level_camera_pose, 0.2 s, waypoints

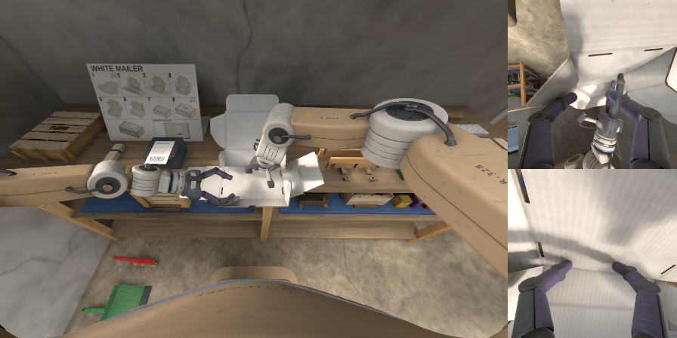R 27 514 394, -8 91 40, -98 -1 -18, 61, tips 0 -39 146, 0 39 147. L -80 479 298, 84 50 23, -18 -15 97, 49, tips 0 34 146, 0 -32 147. Base. Head 0 52. Camera 533, 0 79 61, 100 0 0
R507629349492591540402499482061t500500500i500500500 L480620324584550523482485597049t500500500i500500500 B500500500 E500500

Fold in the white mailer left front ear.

R507631349493591540402500482073t500497501i500509501 L474618330583551523482486597051i500498500
